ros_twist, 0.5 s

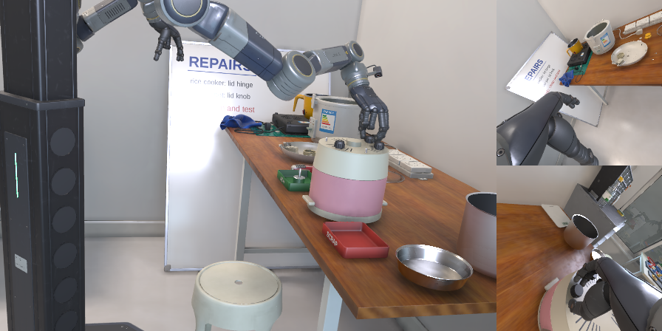R 552 -510 209, 0 0 -100, -41 -91 0, 32, tips 15 23 124, 24 70 125, 6 70 125, -10 40 66, -21 39 59. L 514 217 348, 0 0 -100, -100 0 0, 96, tips 15 12 123, 23 -106 124, 6 -106 125, -10 -40 66, -21 -39 60. Base. Camera -701 -907 460, 81 51 -28, 55 -83 9

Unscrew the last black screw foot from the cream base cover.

right_twist: {linear: {x: -0.001, y: -0.001, z: -0.003}, angular: {x: 0.01, y: 0.01, z: -0.25}}
right_gripper: {position: 0.032}
right_thumb: {thumb_x: 0.000, thumb_y: 0.000, thumb_z: 0.000}
right_index: {index_x: 0.000, index_y: 0.000, index_z: 0.000}
right_middle: {middle_x: 0.000, middle_y: 0.000, middle_z: 0.000}
right_ring: {ring_x: 0.000, ring_y: 0.000, ring_z: 0.000}
right_little: {little_x: 0.000, little_y: 0.000, little_z: 0.000}
left_twist: {linear: {x: -0.001, y: 0.000, z: 0.000}, angular: {x: 0.00, y: 0.00, z: 0.00}}
left_gripper: {position: 0.096}
left_thumb: {thumb_x: 0.000, thumb_y: 0.000, thumb_z: 0.000}
left_index: {index_x: 0.000, index_y: 0.000, index_z: 0.000}
left_middle: {middle_x: 0.000, middle_y: 0.000, middle_z: 0.000}
left_ring: {ring_x: 0.000, ring_y: 0.000, ring_z: 0.000}
left_little: {little_x: 0.000, little_y: 0.000, little_z: 0.000}
cmd_vel: {linear: {x: 0.000, y: 0.000}, angular: {z: 0.000}}
